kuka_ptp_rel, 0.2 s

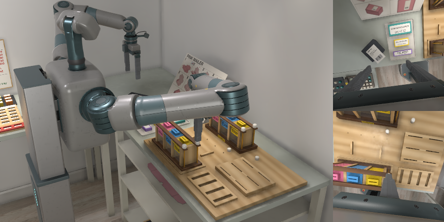R joints 104 38 -107 123 -86 77 -97, 493 -157 164, 1 0 -100, 0 -100 0, 0. L joints -22 115 24 120 110 -78 37, 454 446 269, 0 0 -100, 0 -100 0, 128. Torso joints 702. Base. Camera -305 -1423 1040, 41 80 -45, 89 -46 -1

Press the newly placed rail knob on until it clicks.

R: PTP_REL {A1 1.38, A2 0.00, A3 -0.03, A4 0.04, A5 1.37, A6 0.15, A7 -0.28}
R: GRIP(0.5)
L: PTP_REL {A1 0.10, A2 -0.02, A3 0.00, A4 0.02, A5 0.04, A6 -0.07, A7 0.00}
